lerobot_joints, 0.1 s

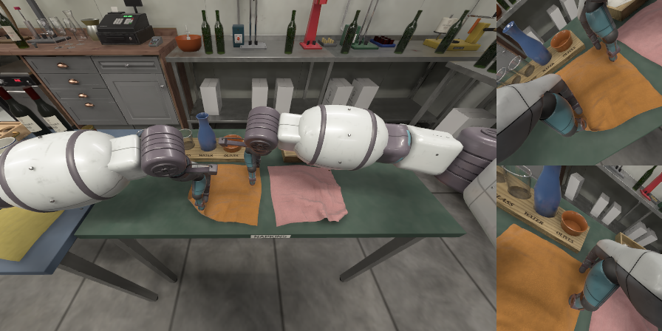R joints 107 36 -86 116 52 -88 84, 665 -16 850, -18 2 -98, 98 -5 -18, 37, tips 21 18 153, 21 98 155, 9 54 92. L joints 99 56 -78 133 58 -87 72, 546 145 848, -30 1 -95, -95 6 30, 4, tips 21 -41 154, 24 -75 155, 8 -54 93. Torso joints 383. Base. Head 0 46. Camera 233 0 1334, 70 0 -72, 0 -100 0
{"right_j1.pos": 107.3, "right_j2.pos": 35.9, "right_j3.pos": -86.3, "right_j4.pos": 116.5, "right_j5.pos": 51.8, "right_j6.pos": -87.6, "right_j7.pos": 83.5, "right_grip.pos": 31, "right_thumb_x.pos": 20.9, "right_thumb_y.pos": 18.2, "right_thumb_z.pos": 153.2, "right_index_x.pos": 21.5, "right_index_y.pos": 97.7, "right_index_z.pos": 154.8, "right_middle_x.pos": 8.9, "right_middle_y.pos": 53.9, "right_middle_z.pos": 92.4, "left_j1.pos": 98.9, "left_j2.pos": 56.2, "left_j3.pos": -78.5, "left_j4.pos": 133.2, "left_j5.pos": 57.9, "left_j6.pos": -86.5, "left_j7.pos": 72.0, "left_grip.pos": 3, "left_thumb_x.pos": 21.4, "left_thumb_y.pos": -40.6, "left_thumb_z.pos": 153.5, "left_index_x.pos": 23.9, "left_index_y.pos": -75.4, "left_index_z.pos": 155.0, "left_middle_x.pos": 8.3, "left_middle_y.pos": -54.3, "left_middle_z.pos": 92.8, "t1.pos": 382.7, "forward.pos": 0.0, "left.pos": 0.0, "turn_left.pos": 0.0, "pan.pos": 0.0, "tilt.pos": 45.9}

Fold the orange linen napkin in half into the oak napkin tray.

{"right_j1.pos": 107.1, "right_j2.pos": 36.0, "right_j3.pos": -86.3, "right_j4.pos": 116.4, "right_j5.pos": 51.6, "right_j6.pos": -87.4, "right_j7.pos": 83.5, "right_grip.pos": 31, "right_thumb_x.pos": 21.0, "right_thumb_y.pos": 18.7, "right_thumb_z.pos": 153.2, "right_index_x.pos": 21.3, "right_index_y.pos": 97.4, "right_index_z.pos": 154.7, "right_middle_x.pos": 8.9, "right_middle_y.pos": 53.9, "right_middle_z.pos": 92.5, "left_j1.pos": 98.7, "left_j2.pos": 56.2, "left_j3.pos": -78.6, "left_j4.pos": 133.4, "left_j5.pos": 57.7, "left_j6.pos": -86.6, "left_j7.pos": 72.3, "left_grip.pos": 3, "left_thumb_x.pos": 21.5, "left_thumb_y.pos": -40.4, "left_thumb_z.pos": 153.6, "left_index_x.pos": 24.0, "left_index_y.pos": -75.7, "left_index_z.pos": 155.5, "left_middle_x.pos": 8.0, "left_middle_y.pos": -54.2, "left_middle_z.pos": 92.8, "t1.pos": 382.7, "forward.pos": 0.2, "left.pos": 0.0, "turn_left.pos": 0.0, "pan.pos": 0.0, "tilt.pos": 45.9}
